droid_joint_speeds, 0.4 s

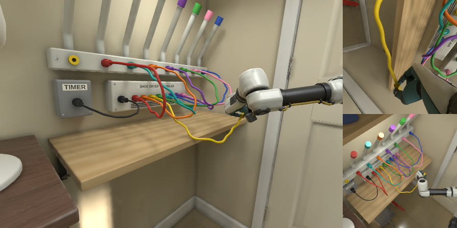R joints -16 65 115 0 -85 12, 352 -592 844, -30 -84 -46, 94 -18 -30, 4, tips 17 33 124, 16 59 125, 7 45 62, -10 43 56, -22 42 51. Torso joints 255. Base. Camera 286 144 979, 47 -86 -20, -87 -49 3

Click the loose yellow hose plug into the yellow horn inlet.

[-0.04, -0.17, 0.44, -0.01, 0.17, -0.29, 1.00, -0.008, -0.037, 0.020, -0.010, 0.037, 0.024, 0.000, 0.000, 0.000, 0.001, 0.003, -0.001, -0.002, 0.001, -0.002, 0.000, 0.000, 0.000, 0.000]
